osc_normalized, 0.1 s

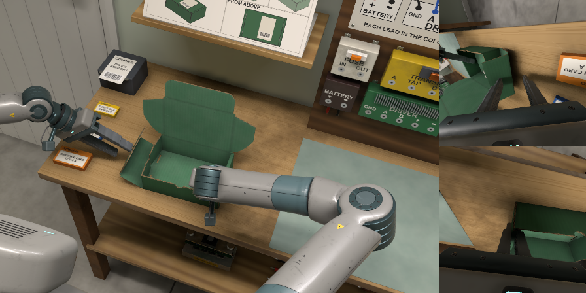R 643 -107 789, 58 3 -82, -6 100 0, 9. L 629 194 820, 29 -62 -72, -5 75 -66, 54. Base. Camera -79 -297 1869, 61 18 -78, 34 -94 5

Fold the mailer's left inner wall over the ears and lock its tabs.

[0.000, 0.000, 0.000, 0.000, 0.000, 0.000, 1.00, 0.003, -0.078, 0.006, -0.012, -0.002, 0.000, 0.15, 0.000, 0.000, 0.000]
